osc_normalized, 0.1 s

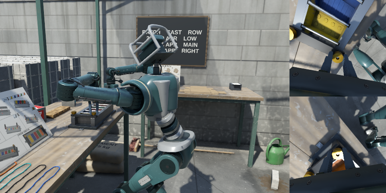R 458 -149 99, 0 0 -100, -98 19 0, 27. L 352 169 99, 0 0 -100, -83 -56 0, 27. Base. Camera -505 1159 475, 45 -87 -21, -88 -47 2

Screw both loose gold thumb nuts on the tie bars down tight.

[0.000, 0.000, 0.000, 0.000, 0.000, 0.172, 0.23, 0.003, -0.002, 0.000, 0.000, -0.001, 0.177, 0.32, 0.000, 0.000, 0.000]
